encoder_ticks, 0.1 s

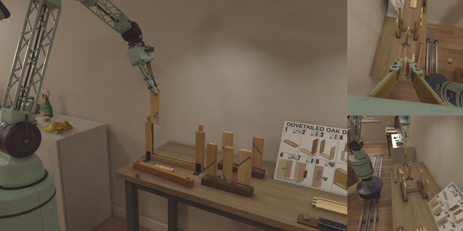R joints 6 16 104 -31 61 100, 679 -223 403, 0 -45 -89, -100 1 0, 11. Torso joints 26. Base. Camera -594 -1089 673, 83 49 -26, 51 -86 0
2118,2234,3232,1695,2738,3187,11,26,0,0,2048

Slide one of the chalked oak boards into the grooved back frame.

2118,2244,3252,1688,2712,3203,0,26,0,0,2048
